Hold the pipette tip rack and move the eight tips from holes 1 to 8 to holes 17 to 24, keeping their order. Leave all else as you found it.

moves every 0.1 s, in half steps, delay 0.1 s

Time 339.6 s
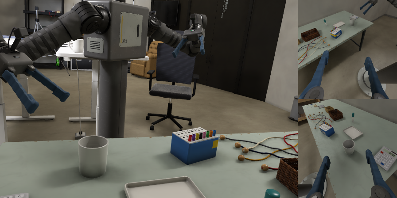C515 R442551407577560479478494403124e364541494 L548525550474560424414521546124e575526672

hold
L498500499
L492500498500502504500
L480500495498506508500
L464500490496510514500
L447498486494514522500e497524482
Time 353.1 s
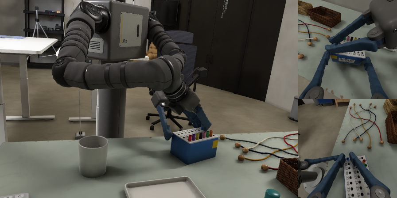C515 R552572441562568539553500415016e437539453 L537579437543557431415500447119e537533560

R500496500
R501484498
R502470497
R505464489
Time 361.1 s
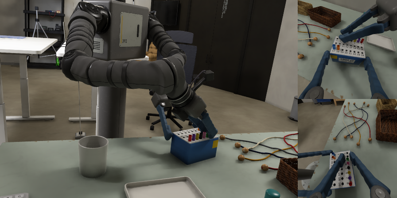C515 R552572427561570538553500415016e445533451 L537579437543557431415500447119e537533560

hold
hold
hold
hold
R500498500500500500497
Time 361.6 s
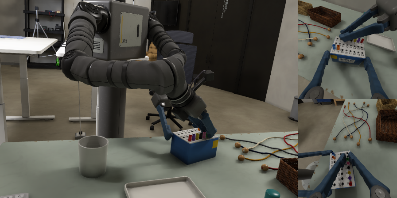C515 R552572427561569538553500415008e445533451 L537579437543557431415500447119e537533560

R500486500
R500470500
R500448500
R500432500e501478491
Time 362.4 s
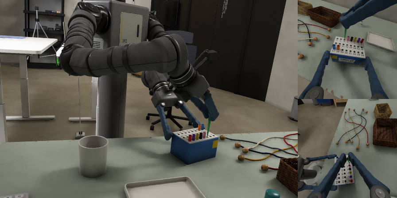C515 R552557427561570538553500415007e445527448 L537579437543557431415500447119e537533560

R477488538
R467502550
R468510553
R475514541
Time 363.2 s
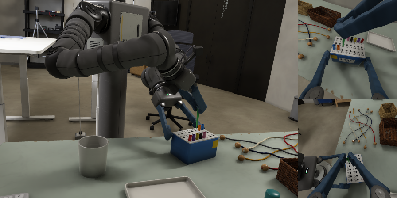C515 R546557437561570538553500415007e433531449 L537579437543557431415500447119e537533560

hold
R499512502
R499526502
R499544502
R500556500
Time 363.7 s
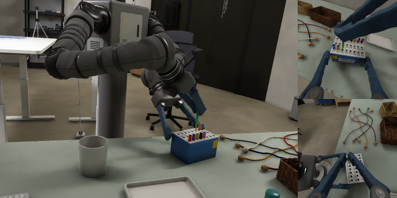C515 R546560438561569538553500415007e433532450 L537579437543557431415500447119e537533560

R500560500
R501556498
R501542498e503522511
R500528500
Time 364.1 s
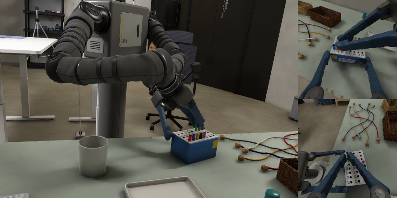C515 R546570438561569538553500415007e433536451 L537579437543557431415500447119e537533560

R500514500
hold
hold
hold
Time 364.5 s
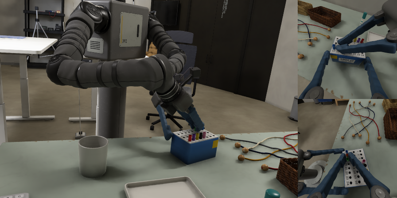C515 R546572438561569538553500415007e433537452 L537579437543557431415500447119e537533560

R500500500500500500508
hold
hold
hold
R500496500
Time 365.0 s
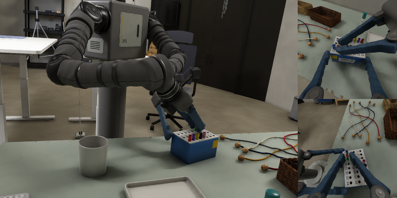C515 R546572438561569538553500415016e433537452 L537579437543557431415500447119e537533560

R500484500
R502470497
R505466489
R506470478
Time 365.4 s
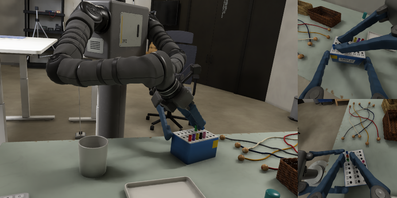C515 R546568437561569538553500415016e433536451 L537579437543557431415500447119e537533560

R513482456499500502500
R518494440
R519504442
R515512453
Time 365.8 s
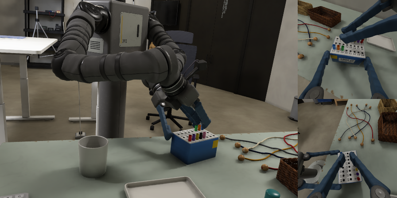C515 R548566428560570538553500415016e440531450 L537579437543557431415500447119e537533560

R508522472
R504530486
R500528496
R500522500
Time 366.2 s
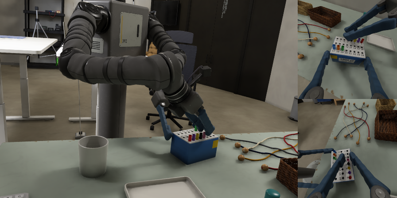C515 R549570425560570538553500415016e443531450 L537579437543557431415500447119e537533560

hold
hold
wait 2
R501500498499500502491
hold
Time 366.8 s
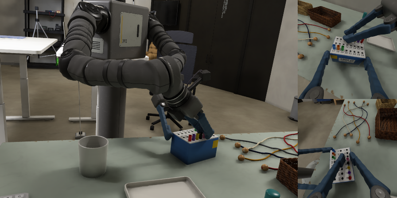C515 R549572425560570538553500415016e443532450 L537579437543557431415500447119e537533560

hold
hold
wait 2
R500494500
R500480500
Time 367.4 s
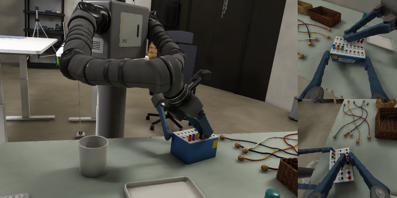C515 R550571425560571538553500415008e444532450 L537579437543557431415500447119e537533560

R500460500
R500438500
R500430500
R500432500
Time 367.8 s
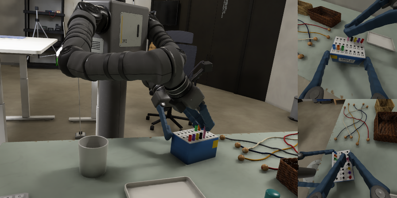C515 R550563425560571537553500415008e443528448 L537579437543557431415500447119e537533560

R497446505
R492464514e488498497
R482482529
R472496546
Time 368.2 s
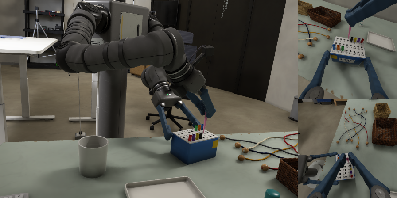C515 R548555427560571537553500415008e441526448 L537579437543557431415500447119e537533560

R468504553501500498500
R471512548
R478512531
R490508517
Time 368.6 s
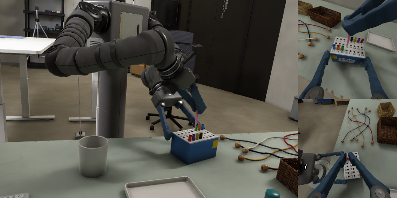C515 R543556435560570537553499415008e432530449 L537579437543557431415500447119e537533560

hold
hold
hold
R501512498
R499524497
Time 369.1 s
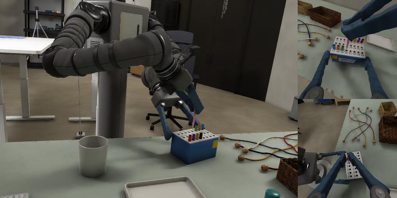C515 R543557436560570538553500415008e431530449 L537579437543557431415500447119e537533560

R498544499
R500556500
R499560502
R499556502
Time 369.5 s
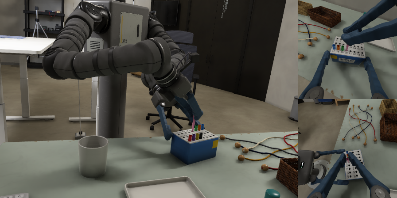C515 R543564435560570538553500415008e431533450 L537579437543557431415500447119e537533560

R499542502
R501528503
hold
R500506500
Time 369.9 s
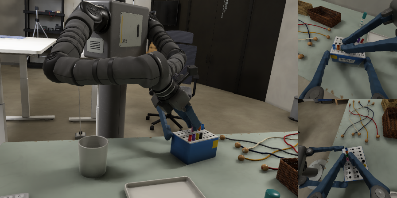C515 R543571436560570538553500415008e431536451 L537579437543557431415500447119e537533560

hold
hold
R500502500500500500508
hold
hold
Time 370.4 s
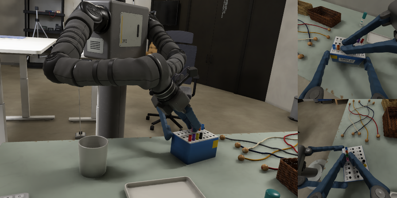C515 R543572436560570538553500415014e431536451 L537579437543557431415500447119e537533560

R500500500
R500490500
R500476500
R501466494
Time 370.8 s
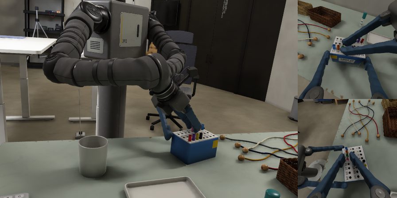C515 R543570436560570538553500415016e431535451 L537579437543557431415500447119e537533560

R505468484
R510476469499500502500
R516488447
R519498439
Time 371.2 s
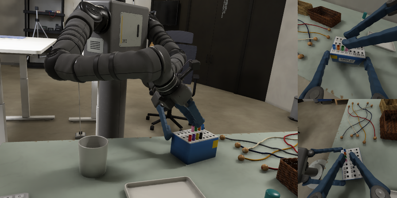C515 R544566431560571537553500415016e434532449 L537579437543557431415500447119e537533560

R516508444
R511516462
R507526481
R504530490
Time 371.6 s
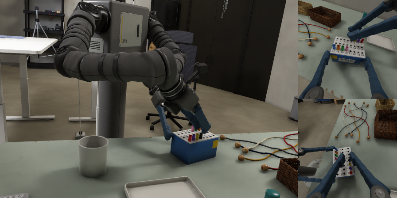C515 R546568423560571538553500415016e441530449 L537579437543557431415500447119e537533560

R501526498
R500518500
Re502508504
hold
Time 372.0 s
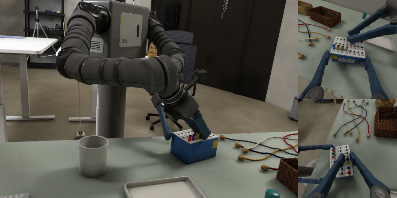C515 R547572423560571537553500415016e441531450 L537579437543557431415500447119e537533560

hold
hold
R500500500500500500491
hold
hold
